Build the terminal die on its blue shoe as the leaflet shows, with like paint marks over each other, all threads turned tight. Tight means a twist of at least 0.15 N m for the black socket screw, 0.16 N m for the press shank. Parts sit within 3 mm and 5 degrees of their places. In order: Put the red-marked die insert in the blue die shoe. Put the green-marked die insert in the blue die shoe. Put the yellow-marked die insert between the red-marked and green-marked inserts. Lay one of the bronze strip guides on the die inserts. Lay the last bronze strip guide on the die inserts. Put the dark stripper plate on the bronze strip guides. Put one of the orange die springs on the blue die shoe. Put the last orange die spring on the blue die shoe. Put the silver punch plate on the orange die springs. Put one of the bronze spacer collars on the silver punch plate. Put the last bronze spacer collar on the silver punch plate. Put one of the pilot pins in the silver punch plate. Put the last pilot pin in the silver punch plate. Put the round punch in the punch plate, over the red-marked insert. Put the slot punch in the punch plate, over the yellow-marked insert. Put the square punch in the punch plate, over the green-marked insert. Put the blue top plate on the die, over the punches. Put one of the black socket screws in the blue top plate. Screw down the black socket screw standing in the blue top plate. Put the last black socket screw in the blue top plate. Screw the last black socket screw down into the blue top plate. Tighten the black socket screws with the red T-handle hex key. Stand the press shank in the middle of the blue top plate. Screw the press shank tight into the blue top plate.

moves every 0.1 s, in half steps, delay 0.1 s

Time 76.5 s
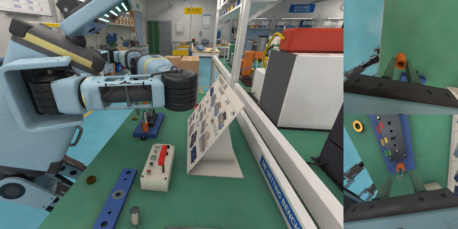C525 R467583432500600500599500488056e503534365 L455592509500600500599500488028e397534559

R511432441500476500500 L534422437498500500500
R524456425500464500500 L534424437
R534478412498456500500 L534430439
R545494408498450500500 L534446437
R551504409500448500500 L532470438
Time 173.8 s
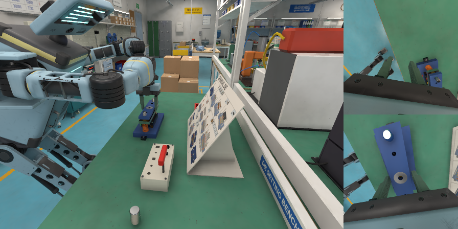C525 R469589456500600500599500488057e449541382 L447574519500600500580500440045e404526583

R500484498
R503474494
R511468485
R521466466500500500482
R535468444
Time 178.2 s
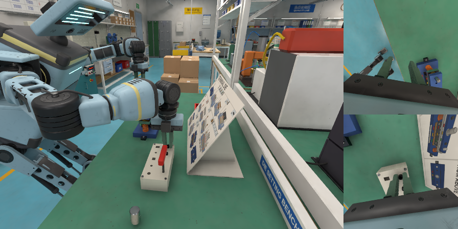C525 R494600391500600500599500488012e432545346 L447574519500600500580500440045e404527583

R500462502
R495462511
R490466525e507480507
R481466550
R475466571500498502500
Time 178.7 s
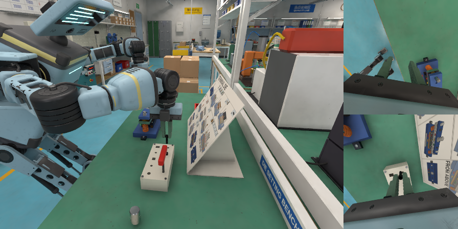C525 R492589397500600500599500488012e433540347 L447574519500600500580500440045e404526583

R472466583
R471464591
R472466597
R474470597
R476472597
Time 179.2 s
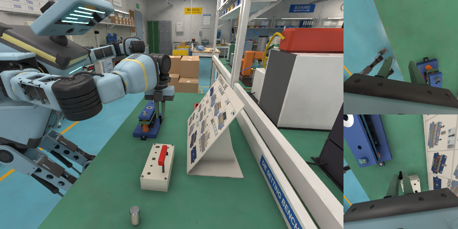C525 R484580421500600500599500489012e441537359 L447574519500600500580500440045e404527583

R476474597e529482563
R478478599e527478572
R478482601
R476486601
R474492599
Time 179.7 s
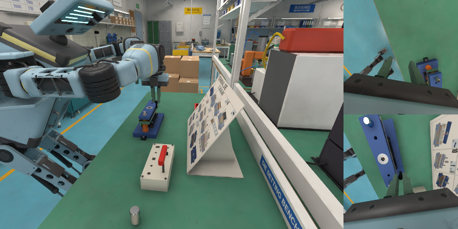C525 R479575446500600500599500489012e447533375 L447574519500600500580500440045e404526583

R473496593
R474502583
R477508567
R481512550
R487512529
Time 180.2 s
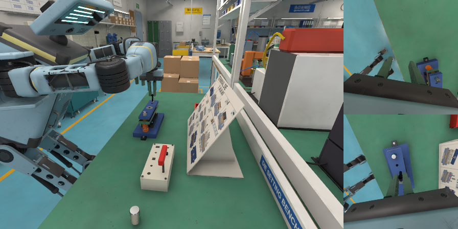C525 R472575469500600500599500489012e450532396 L447574519500600500580500440045e404526583

R493510515
R497508506
hold
hold
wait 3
R500504500
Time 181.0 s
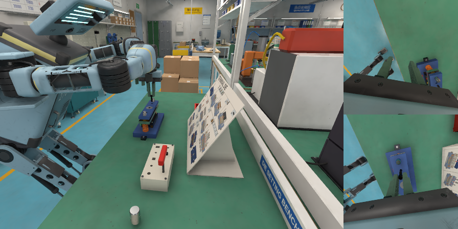C525 R471577471500600500599500489012e450533398 L447574519500600500580500440045e404526583

R500510500
R500512500
R502510500
R502510500
R500512500
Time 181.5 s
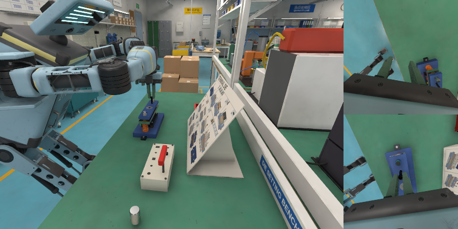C525 R471580471500600500599500489012e450535398 L447574519500600500580500440045e404526583

R500512500
R500510500
R500510500
R500512500
R500512500
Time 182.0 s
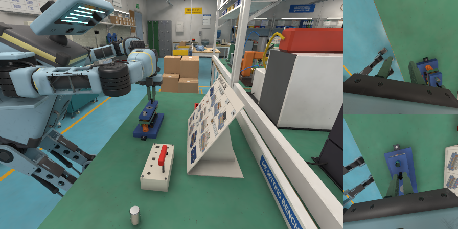C525 R471582471500600500599500489012e450536398 L447574519500600500580500440045e404526583

R500510500
R500510500
R500510500
R500508500
hold
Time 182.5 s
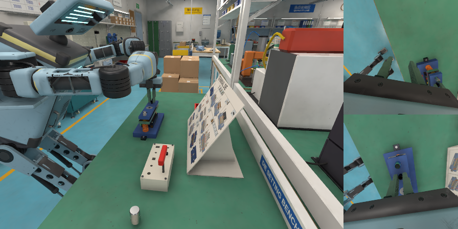C525 R471585471500600500599500489012e450538397 L447574519500600500580500440045e404526583

hold
R500504498500546502500
R500504500500594502500
R500504500500612502500
R500504500500612502500
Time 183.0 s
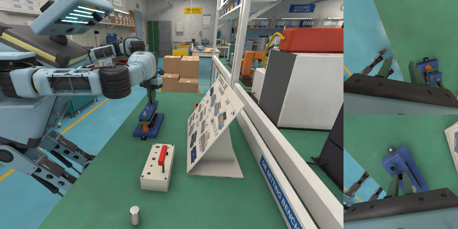C525 R471585471500600501579500439012e450538397 L447574519500600500580500440045e404526583

R500504500500614502500
R500504500500614502500e500496498
R500504500500612502500
R502504500500614502500
R502504500500614502500
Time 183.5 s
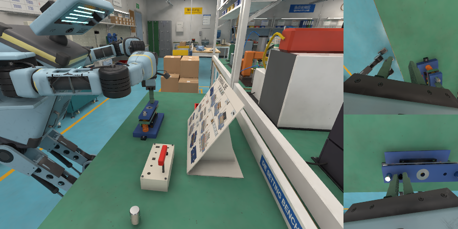C525 R471585471500600500487500401012e450538397 L447574519500600500580500440045e404526583

R502504500500614502500
R502504500500612502500
R502504498500614502500
R502504498500614502500
R502504498500600500510
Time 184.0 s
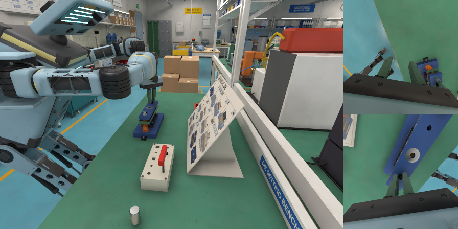C525 R471585471500600501408500462012e450539397 L447574519500600500580500440045e404526583

R502504498500522500507
R502504498500438500500
R500500502500398500500
R498498502500392498500
R498498500500390498500
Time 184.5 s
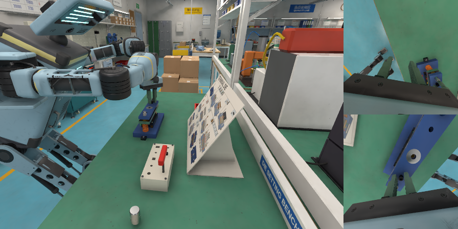C525 R471586471499600500425500434019e450539397 L447574519500600500580500440045e404526583

R500500500500390498500
R502500500500390498500
R500500500500390498500
R500500500500390498500
R500500500500390498500
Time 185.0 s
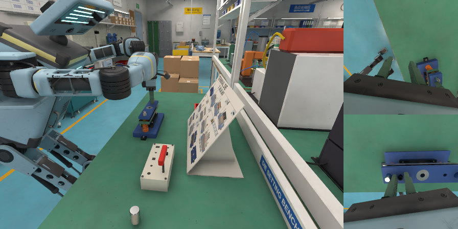C525 R471586471500600501529501404019e450539397 L447574519500600500580500440045e404526583

R500500500500390498500
R500500500500406500487
R500500500500482500500e500492498
R500500500500564500500
R502500498500602502500
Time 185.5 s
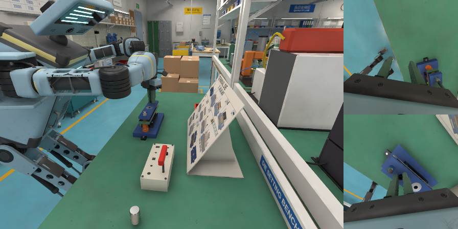C525 R471586471500600501561501421012e450538397 L447574519500600500580500440045e404526583

R502500498500610502500
R502500498498610502500
R502500498498612502500
R502500498500612500500
R502500498500610500500
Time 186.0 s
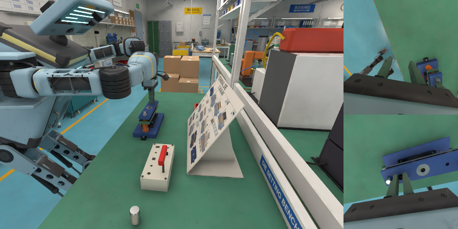C525 R471586471499600500474500403012e450538397 L447574519500600500580500440045e404526583

R502500498500612502500
R502500498500612502500
R502500498500610502500
R502500498500594502510e500496498
R502500498498516500507
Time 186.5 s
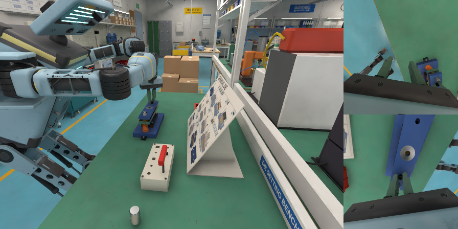C525 R471586471500600501404500471012e450539397 L447574519500600500580500440045e404526583

R500500500498430498500
R498502502500388498500
R500500500500382500500
R500500498500382500500
R500500500500382498500
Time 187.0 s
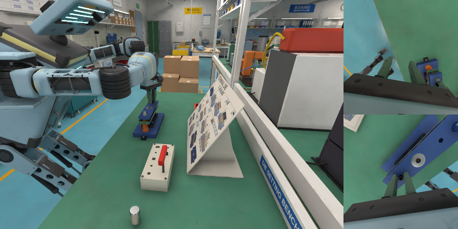C525 R471586471499600500446500416019e450538397 L447574519500600500580500440045e404526583

R500500500500382498500
R500500500500382498500
R500500500500382498500
R500500500500382498500
R500500500500382498500
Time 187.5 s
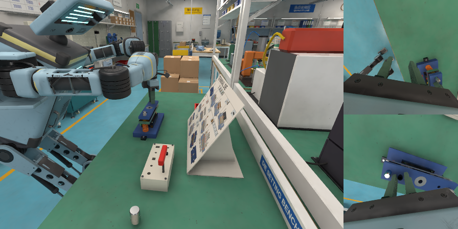C525 R471586471500600500551500414019e450538397 L447574519500600500580500440045e404526583

R500500500500380500500
R500500500500382500500
R500500500500382498500
R500500500500382498500
R500500500500382498500
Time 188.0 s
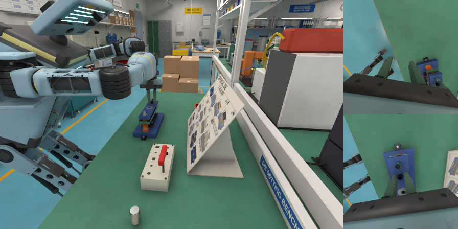C525 R471586471500600500598500518019e450538397 L447574519500600500580500440045e404526583

R500500500500380498500
R500500500500382498500
R500500500500382498500
R500500500500382500500
R500500500498382500500
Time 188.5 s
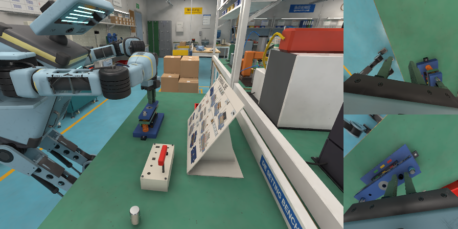C525 R471586471500600501528499596019e450538397 L447574519500600500580500440045e404526583

R500500500498380498500
R500500500500382498500
R500500500500382498500
R500500500500382498500
R500500500500396500487
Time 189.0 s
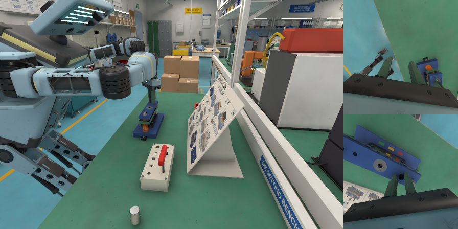C525 R471586471500600500426500568019e450538397 L447574519500600500580500440045e404526583

R500500500500480500500e500492498
R502500500500568500500
R502500500500610500500
R502500500500618502500
R502500500500620502500
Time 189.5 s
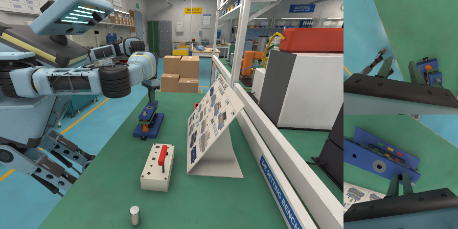C525 R471586471500600500466500594012e450537397 L447574519500600500580500440045e404526583

R502500500500620502500
R502500498500620500500
R502500498500610500500
R502500498500572500500
hold
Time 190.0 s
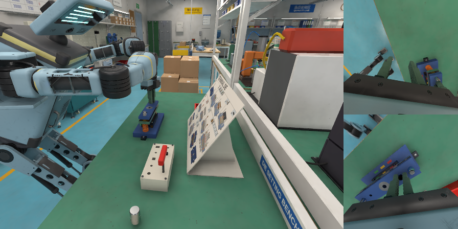C525 R471586471500600500555500583012e450538397 L447574519500600500580500440045e404526583

R502500498500504500500
hold
R502500498500508500500
R502500498500550500500
R502500498500594502500
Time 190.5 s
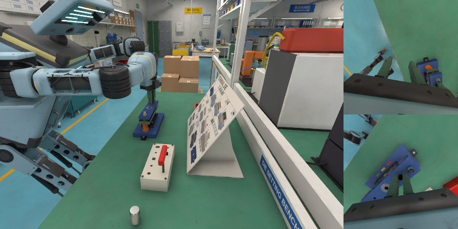C525 R471586471500600500571500571012e450538397 L447574519500600500580500440045e404526583

R502500498500614502500e500496496
R502500498500618502500
R502500498500618500500
R502500498500620500500
R502500498500620502500
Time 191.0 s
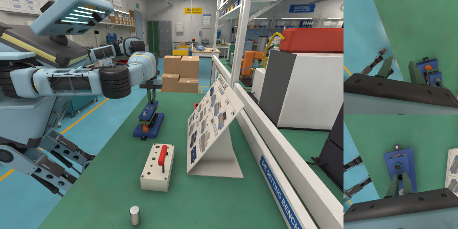C525 R471586471500600500595500470012e450538397 L447574519500600500580500440045e404526583

R502500498500618502500
R502500498500618502500
R500500498500620502500
R500500498500620502500
R500500498500618502500e500496496
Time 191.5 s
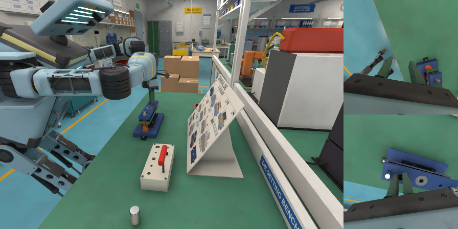C525 R471586471500600500516500401012e450539397 L447574519500600500580500440045e404526583

R500500498500620502500
R500500498500620502500
R500500498500618502500
R500500498500618502500
R502500500500618502500
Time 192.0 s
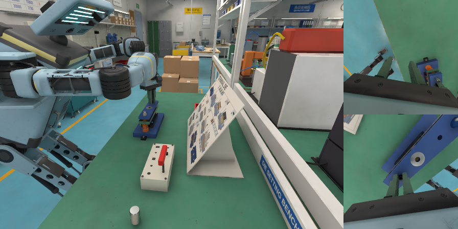C525 R471586471500600501419500442012e450539397 L447574519500600500580500440045e404526583

R502500500500602502510
R500500500500520500507
R500502500500432500500
R500500500500390500500
R500500500500380498500
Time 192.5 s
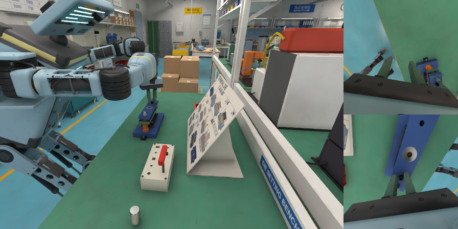C525 R471586471499600501415500447019e450539397 L447574519500600500580500440045e404526583

R500500500500382498500
R500500500500382498500
R500500500500380498500
R500500500500382498500
R500500500500382498500
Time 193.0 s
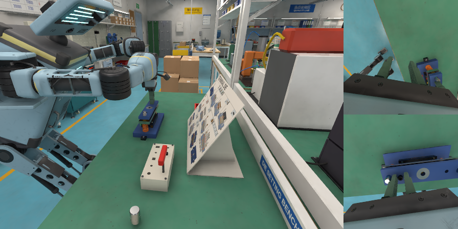C525 R471586471500600500509501400019e450539397 L447574519500600500580500440045e404526583

R500500500500382498500
R500500500500382498500e500492498
R500500500500382498500
R500500500500382498500
R500500500500380498500
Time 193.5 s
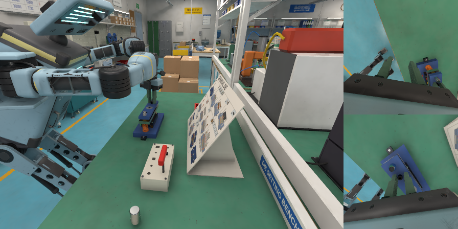C525 R471586471500600500593500463019e450538397 L447574519500600500580500440045e404526583

R500500500500382498500
R500500500500382500500
R500500500498382500500
R500500502500382498500
R500500500500382498500
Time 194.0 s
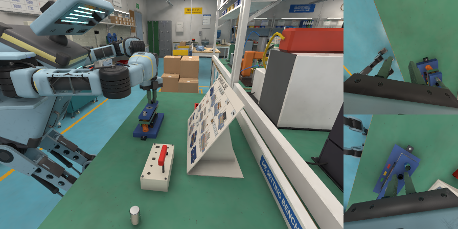C525 R471586471499600500574500567019e450538397 L447574519500600500580500440045e404526583

R500500500500382498500
R500500500500382498500
R500500500500382498500
R500500500500382500500
R500500500498382500500
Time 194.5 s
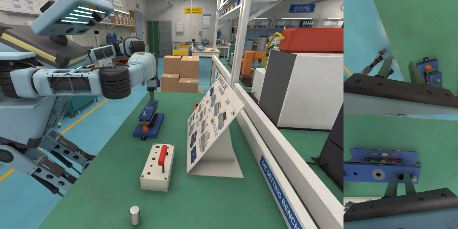C525 R471586471500600501463499593019e450538397 L447574519500600500580500440045e404526583

R500500500498380498500
R500500500500396498488
R500500500500480500500
R502500498500570500500e500494496
R502500498500610500500
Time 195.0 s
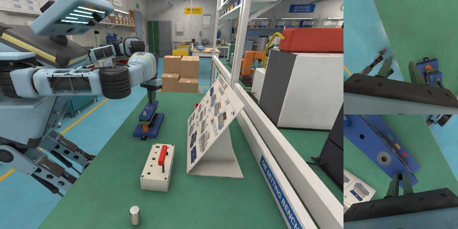C525 R471586471499600500422499563012e450538397 L447574519500600500580500440045e404526583

R502500498500620502500
R502500498500622502500
R502500498500620502500
R502500498500620500500
R502500498500620500500
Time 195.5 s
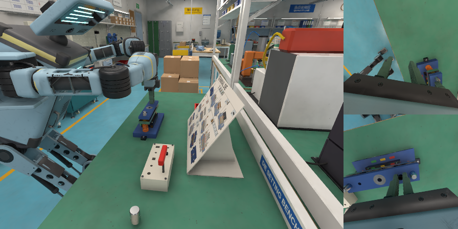C525 R471586471500600500532500595012e450538397 L447574519500600500580500440045e404526583

R502500498500620502500
R502500498500620502500
R502500498500618500500
R502500498500618500500e500494496
R502500500500620502500
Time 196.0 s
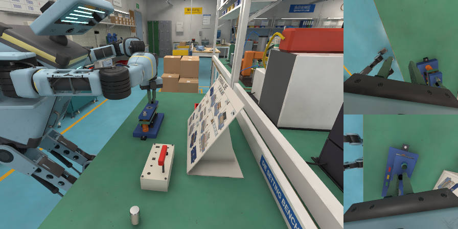C525 R471586471500600501599500514012e450538397 L447574519500600500580500440045e404526583

R502500500500620502500
R502500500500622502500
R502500498500620500500
R502500498500620500500
R502500500500618502500
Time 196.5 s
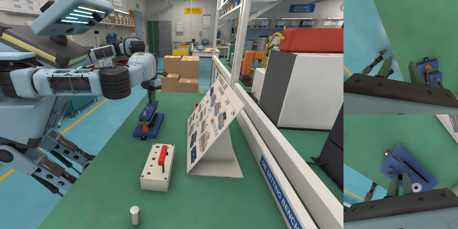C525 R471586471500600500566500425012e450538397 L447574519500600500580500440045e404526583

R502500500500620502500
R502500500500618502500
R502500498500620500500
R502500498500620500500e500494496
R502500498500620502500
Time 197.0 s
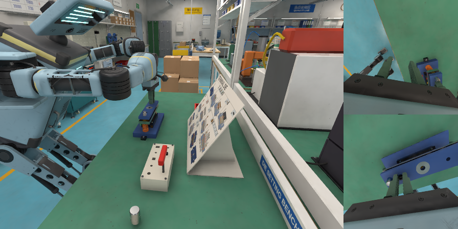C525 R471586471500600500462500408012e450539397 L447574519500600500580500440045e404526583

R502500498500620502500
R502500498500620502500
R502500498500604502510
R502500498500520500507
R502500498498440498500
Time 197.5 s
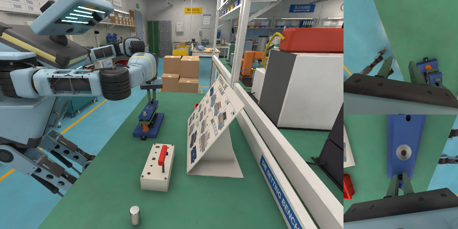C525 R471586471500600501403500475019e450539397 L447574519500600500580500440045e404526583

R500500500498438500500
R498500502500476500500
hold
hold
hold
hold
